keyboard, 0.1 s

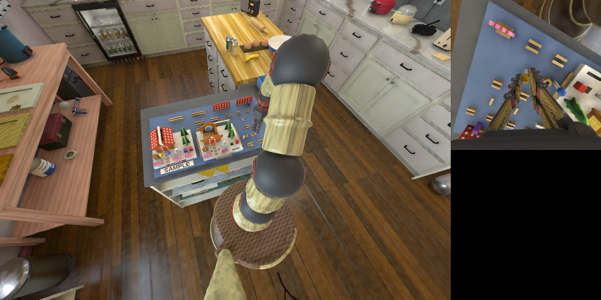R 201 755 591, 0 100 0, -68 0 -74, 15. Base. Camera 836, 0 87 50, 100 0 0

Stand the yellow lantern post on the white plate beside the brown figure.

> r10 x15
